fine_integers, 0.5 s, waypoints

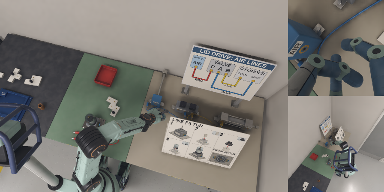R 453 -277 66, 58 -26 -77, -82 -20 -54, 26, tips 0 28 103, 15 9 147, -15 9 146. Base. Camera 1 -309 1408, 37 11 -92, 28 -96 0
45273,-27711,6588,-20854,18434,-9531,2588,0,2822,10251,1476,853,14679,-1520,875,14627,0,0,0

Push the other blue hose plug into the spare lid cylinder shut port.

42528,-18726,6646,-18244,15629,-7037,2583,0,2875,10249,1550,862,14606,-1554,897,14645,15,1,4
